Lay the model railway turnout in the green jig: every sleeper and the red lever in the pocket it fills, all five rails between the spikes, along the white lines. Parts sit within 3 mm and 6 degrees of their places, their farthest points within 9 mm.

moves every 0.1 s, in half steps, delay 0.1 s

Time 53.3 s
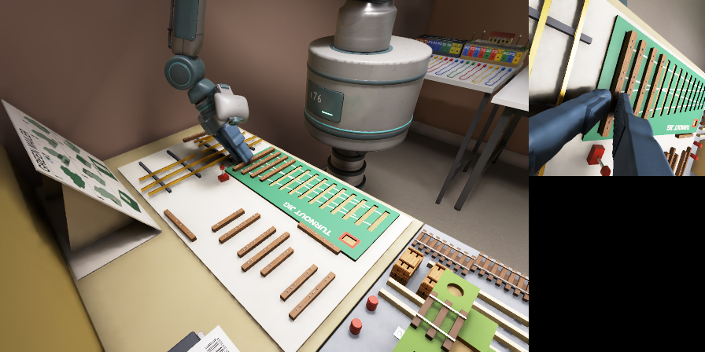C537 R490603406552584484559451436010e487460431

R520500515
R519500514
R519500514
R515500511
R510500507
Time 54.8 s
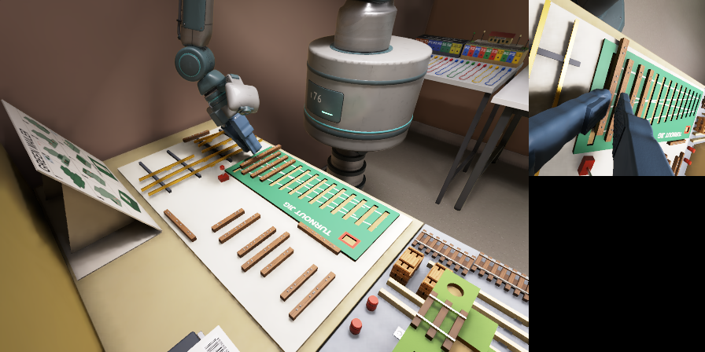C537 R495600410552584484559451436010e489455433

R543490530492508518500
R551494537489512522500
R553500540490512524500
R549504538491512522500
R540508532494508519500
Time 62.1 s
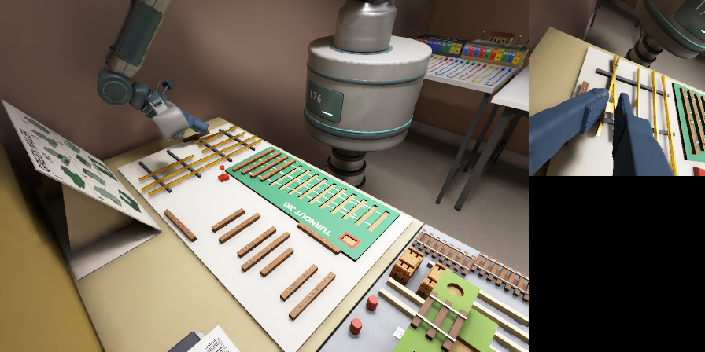C537 R454598439568563538561481423013e474490436

R464500514516494488500
R481500509511496493500
R495500503
hold
hold
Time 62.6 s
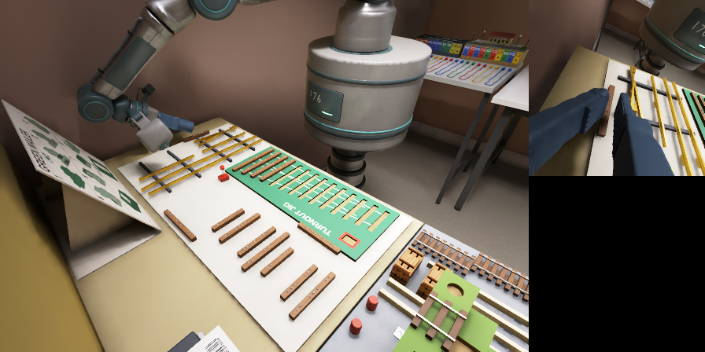C537 R445599443571551548562486423012e473510436

hold
R502498501
R503506499500500500503
R501518496500498500500
R501528496502498501500
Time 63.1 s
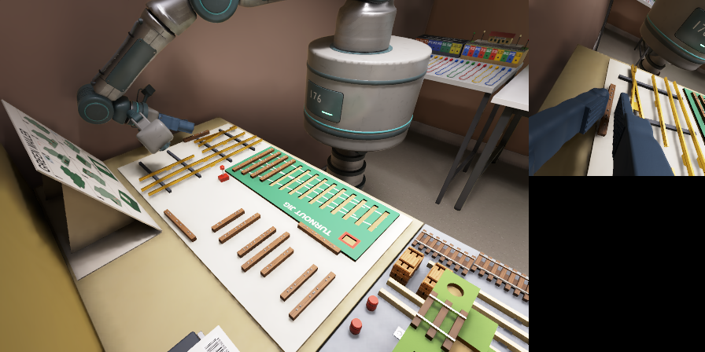C537 R445600443571551548562486423012e473511436

R503528499
R504522501
R504510501
R502502501
hold
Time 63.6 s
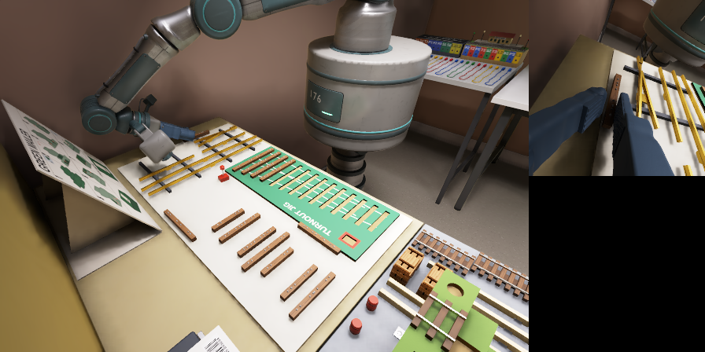C537 R445605442571551549563487423015e474520436

hold
hold
R504500501499500502493
hold
hold
hold
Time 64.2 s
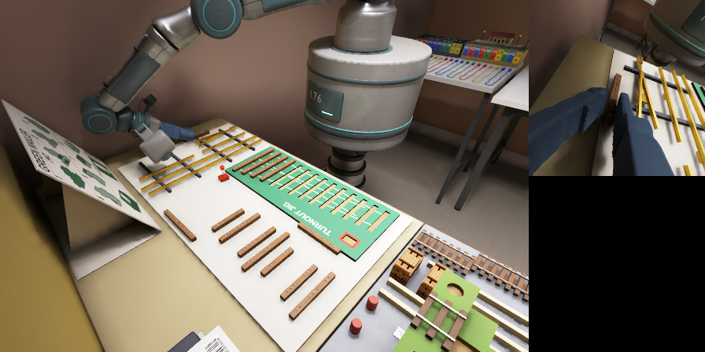C537 R445606442570551549563487423010e474520436

hold
R504500501500500500497
hold
hold
R504478501
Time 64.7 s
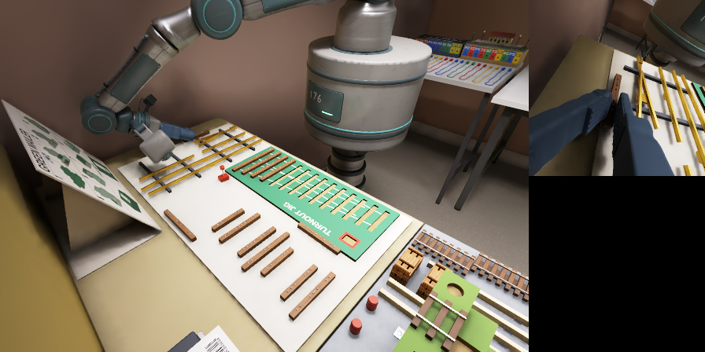C537 R445606442571551549563487423009e474520436

R507460498
R522456484
R544472468
R564484449497498501500
R581492435
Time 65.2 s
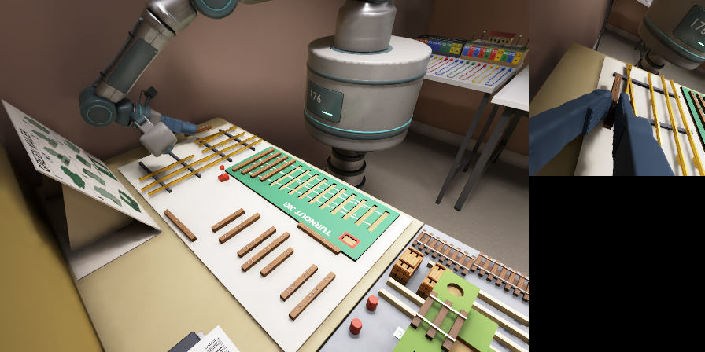C537 R449599439571551549563487424009e474508433

R589494430497498501500
R590496428
R590496428498500499500
R590498428496500499500
R590498428
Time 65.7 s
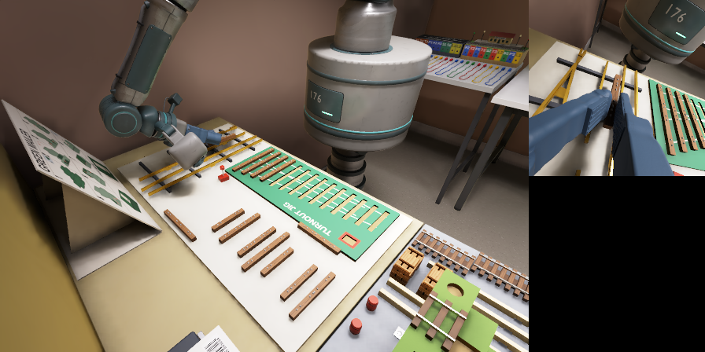C537 R471598422569552550565486425009e481493420

R590498428498500499500
R590498428498498499500
R589498430
R587498429496500501500
R587498429
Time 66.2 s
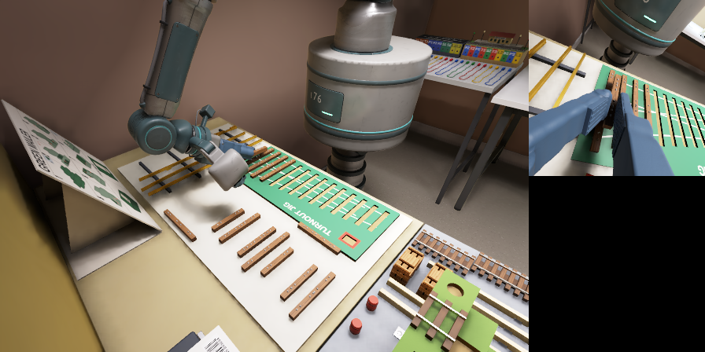C537 R494598404568553551566485427009e492486405

R590498428496500499500
R590498428
R590498428496500499500
R589498430
R589498430496500499500
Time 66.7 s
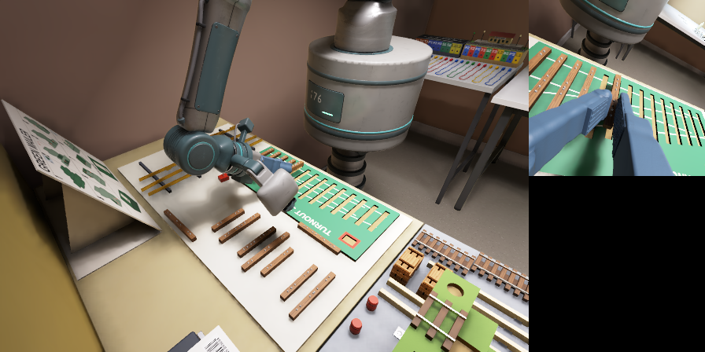C537 R517598385568554550567483427009e505483392

R587498431
R581496435498498499500
R572496443
R556498455496500499500
R541498469
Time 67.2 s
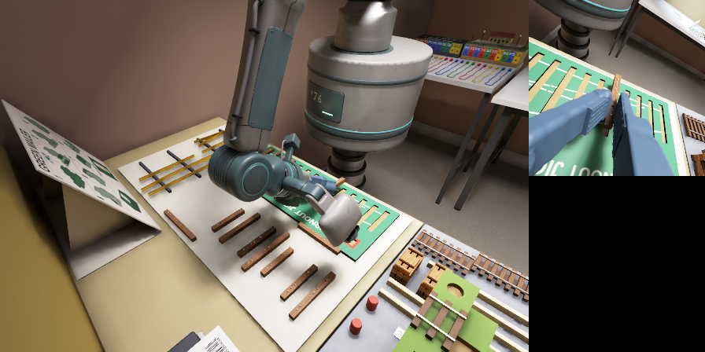C537 R538598368567554551568483429009e520484382

R522498484
hold
hold
hold
hold
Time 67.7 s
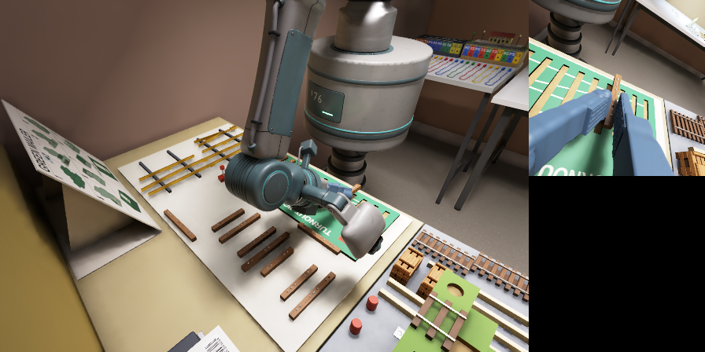C537 R543598364567555550568481429009e524484380

hold
R499496504
hold
hold
hold
R499512502509500511500
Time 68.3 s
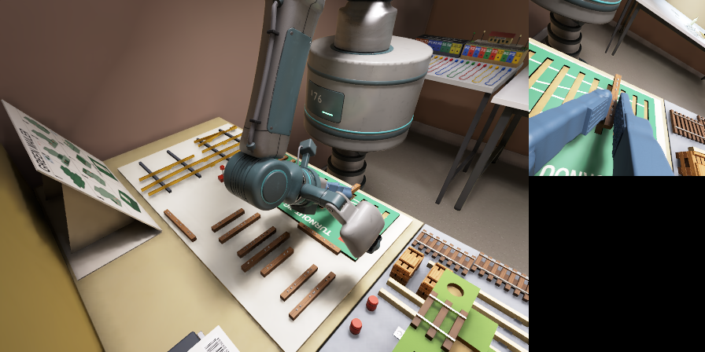C537 R543598364567555550568481429009e524484380

R497524501517500518500
R497524501515498513500
R499516502
R499508504499500502500
R499504504
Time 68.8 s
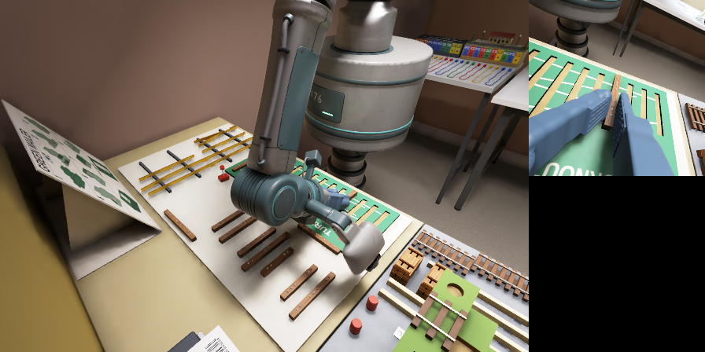C537 R543603364562555555569494428009e526489378

R499500504
hold
R501500504
hold
R503498505
hold
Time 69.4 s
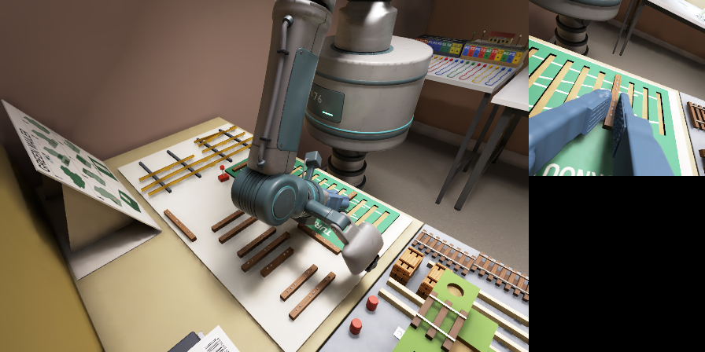C537 R543604364562556554569493428009e526489378

hold
R501498504502500501506
hold
hold
hold
hold
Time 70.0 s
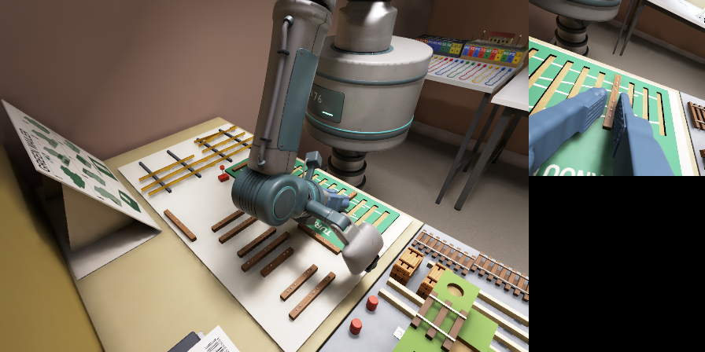C537 R543604364562556555569494428015e526489378

hold
R502496501
hold
R504496499
hold
hold
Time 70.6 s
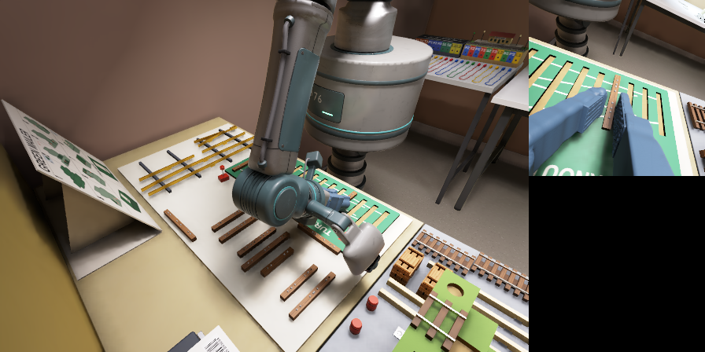C537 R543604364562556555569494428015e526489378

hold
R499484502
R497472501498500499500
R489472496491502503500
R476482490483504507500
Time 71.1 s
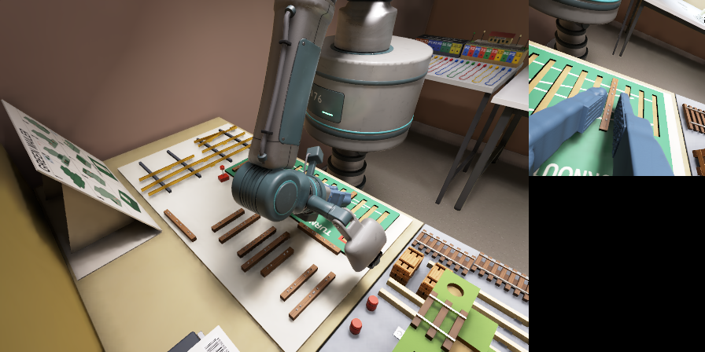C537 R543600364562556554569493428015e526487378

R462488482475506513500
R452492479470508516500
R451496476467510517500
R449498476467510517500
R451498474467510519500
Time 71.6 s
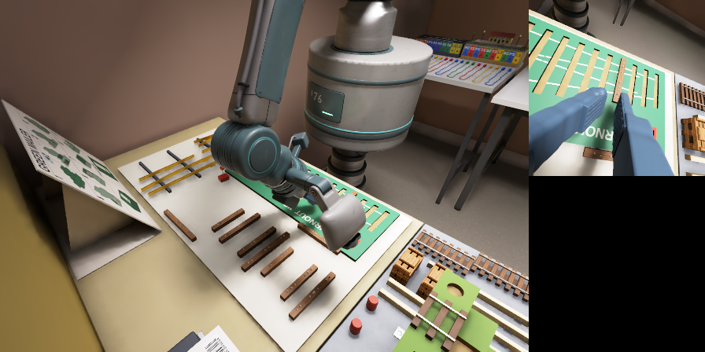C537 R532599358557574534565484426015e522474384

R450496474467510519500
R449496476467508519500
R449496476467508519500
R451498476466510521500
R449498476468510521500
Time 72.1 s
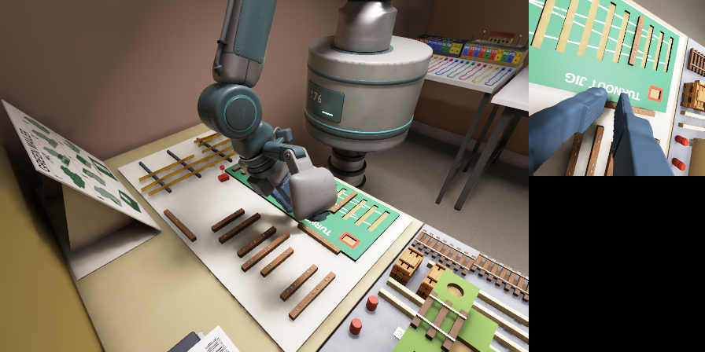C537 R519599351546589505563472428015e519463391

R450496474469510519500
R451498474469510519500
R455502477469508518500
R460508481474508517500
R467512483479506514500
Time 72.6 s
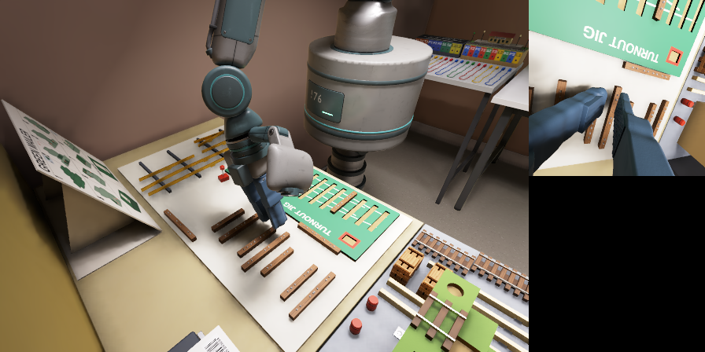C537 R507600344530593477563463432015e516457397

R476514488484504510500
R489510496492502506500
hold
hold
hold
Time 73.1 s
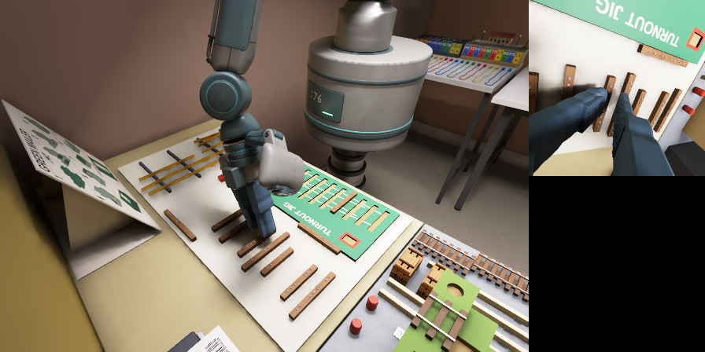C537 R502602342524592469563461433015e514458397

R501508503503500499500
R501520503503502499500
R501528503
R501524503500500500500
R501516504
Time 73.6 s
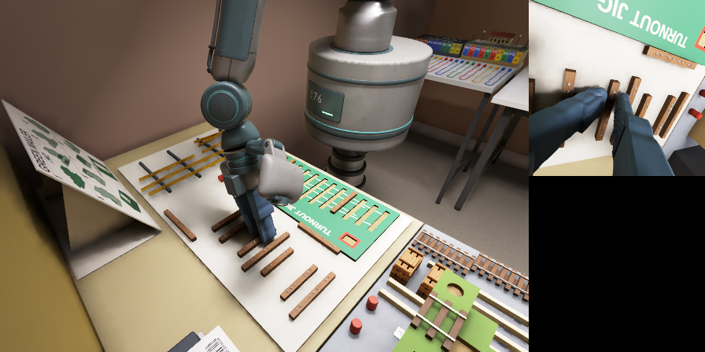C537 R502607342524592470563461432015e513461396

R499506504
hold
hold
R500504500500500500495
hold
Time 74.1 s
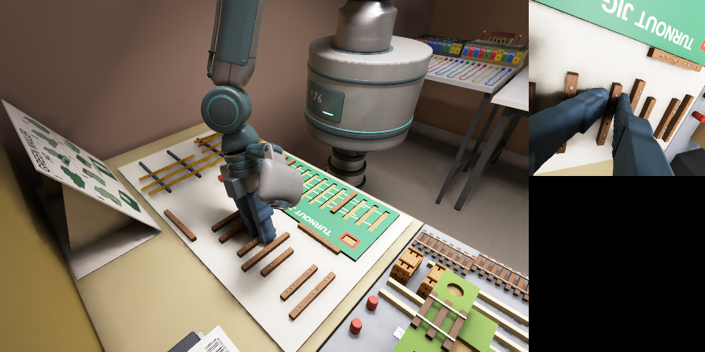C537 R502608343524592470563462432013e512463395

hold
R502502501
hold
hold
R501480503
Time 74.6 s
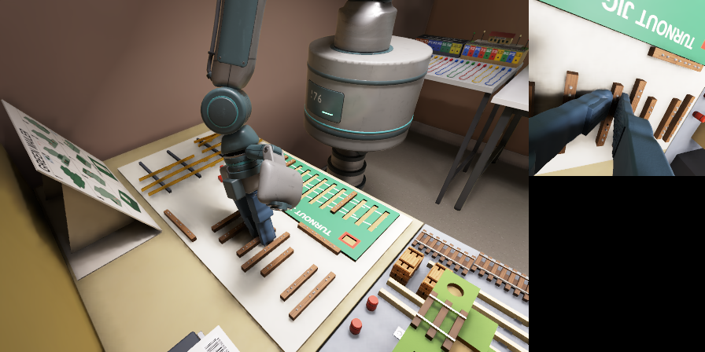C537 R502608342524592470563462432008e512463395

R505460506
R517448514
R534454525501500498500
R558468541503500499500
R577482556503500499500
